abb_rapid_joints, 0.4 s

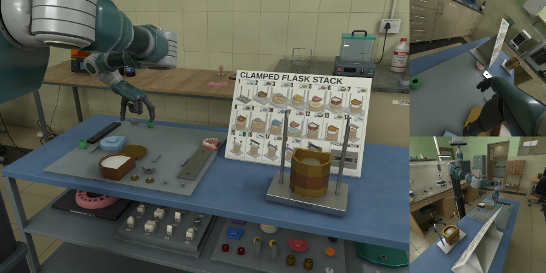R joints 70 6 -95 73 54 -110 147, 544 -1 962, -1 -1 -100, 18 -98 1, 90, tips 15 -6 125, 24 99 125, 6 99 125, -10 40 66, -21 39 59. Torso joints 848. Base. Camera -450 -585 1397, 86 29 -41, 31 -95 -2
MoveAbsJ [70.2,6.2,-94.9,72.5,53.6,-110.2,147.3], vmax, fine, tool0;
g_MoveTo 90.3;
Set_thumb [15.1,-5.8,124.6];
Set_index [23.5,99.5,125.2];
Set_middle [6.2,99.5,125.4];
Set_ring [-9.8,40.3,65.9];
Set_little [-21.3,39.5,59.5];
Set_torso [848.3];
Set_base [0.0,0.0,0.0];

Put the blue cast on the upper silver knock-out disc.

MoveAbsJ [64.3,-8.7,-94.3,56.6,54.1,-110.8,156.6], vmax, fine, tool0;
Set_thumb [15.3,-5.3,124.5];
Set_index [23.4,99.2,125.9];
Set_middle [6.2,99.2,125.4];
Set_little [-21.1,39.5,59.6];
